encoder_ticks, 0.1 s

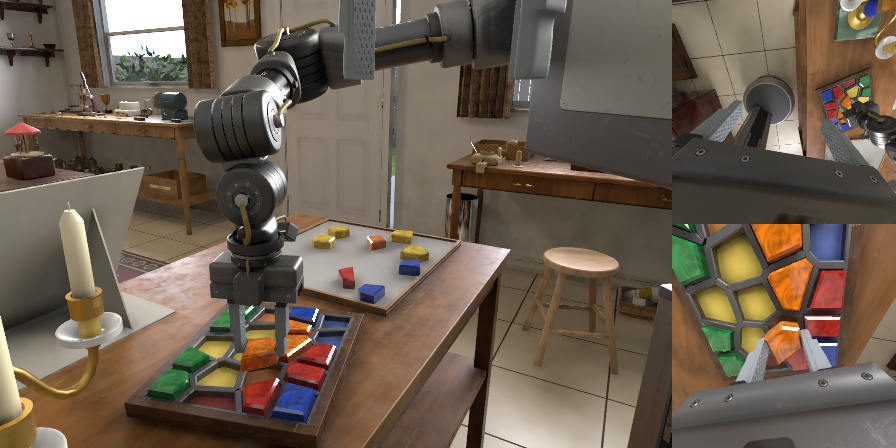R joints 81 19 -105 93 -72 -9 92, 505 -147 69, 1 0 -100, -95 32 0, 46. L joints 147 19 -124 125 -49 37 -137, 401 148 418, 0 0 -100, 49 -87 0, 110. Torso joints 787. Base. Camera 506 419 406, -17 -94 -29, -98 18 0
2971,2268,857,3101,1223,1941,3089,46,3724,2262,636,3473,1493,2470,491,110,787,0,0,2048

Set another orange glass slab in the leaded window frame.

2966,2268,855,3092,1227,1943,3080,36,3724,2262,637,3473,1493,2470,491,110,787,0,0,2048
